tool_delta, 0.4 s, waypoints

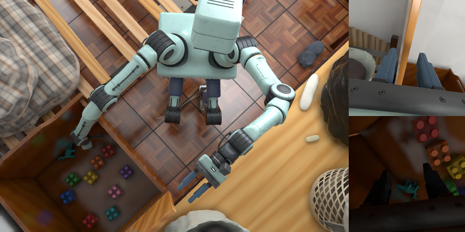R -429 1836 160, 1 100 -1, 38 -1 -93, 58. L 51 1043 -64, -73 8 -67, -68 -4 73, 38. Camera 2103, 1 99 16, 100 -1 0

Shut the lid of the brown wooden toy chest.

R509505440500500500500 L500500500501500500501
